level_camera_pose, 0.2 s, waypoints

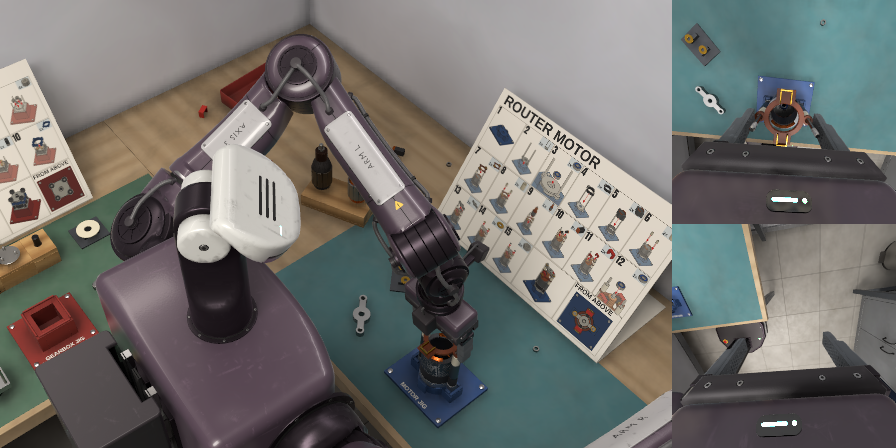R 408 931 352, 0 100 0, 59 0 -81, 110. L 167 1128 751, 13 99 12, 64 1 -77, 84. Base. Camera 1269, 0 75 66, 100 0 0
R602733338500600500559500419110 L542782438513599512564501423084 B500500500

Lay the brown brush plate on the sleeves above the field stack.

L542783438513599512564501423099
